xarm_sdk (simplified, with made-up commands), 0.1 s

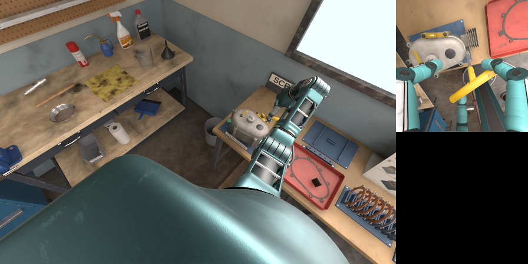R 665 118 283, 0 0 -100, -70 -72 0, 79, tips 0 -47 152, 41 24 153, -42 25 152. Base. Camera 78 50 889, 36 37 -86, 72 -69 0
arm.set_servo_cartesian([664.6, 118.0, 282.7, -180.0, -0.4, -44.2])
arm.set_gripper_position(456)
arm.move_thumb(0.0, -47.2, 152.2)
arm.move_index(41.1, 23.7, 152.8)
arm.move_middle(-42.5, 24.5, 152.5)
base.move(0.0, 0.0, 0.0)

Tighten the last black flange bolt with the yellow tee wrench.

arm.set_servo_cartesian([664.6, 115.3, 282.6, -180.0, 0.1, -49.7])
arm.set_gripper_position(370)
arm.move_thumb(0.0, -47.4, 152.6)
arm.move_index(56.6, 32.5, 152.5)
arm.move_middle(-15.5, 9.5, 145.5)
base.move(0.1, 0.0, 0.0)
